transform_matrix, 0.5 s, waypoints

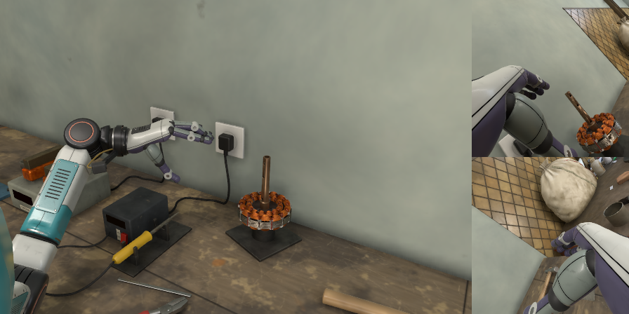R 489 68 230, 47 88 -9, 87 -48 -11, 93, tips 15 -10 122, 21 103 119, 4 105 123, -13 105 119, -28 101 98. L 349 670 212, 76 -9 -65, -64 8 -76, 93, tips 15 10 122, 21 -104 119, 4 -105 123, -13 -105 120, -28 -102 98. Camera 257 -107 586, 21 88 -43, 97 -23 1
right matrix: 0.138 0.872 0.470 0.489 0.025 -0.477 0.879 0.068 0.990 -0.110 -0.087 0.230; gripper: 0.093; thumb: 0.015 -0.010 0.122; index: 0.021 0.103 0.119; middle: 0.004 0.105 0.123; ring: -0.013 0.105 0.119; little: -0.028 0.101 0.098
left matrix: -0.120 -0.641 0.758 0.349 -0.993 0.080 -0.090 0.670 -0.002 -0.763 -0.646 0.212; gripper: 0.093; thumb: 0.015 0.010 0.122; index: 0.021 -0.104 0.119; middle: 0.004 -0.105 0.123; ring: -0.013 -0.105 0.120; little: -0.028 -0.102 0.098

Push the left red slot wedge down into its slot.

done
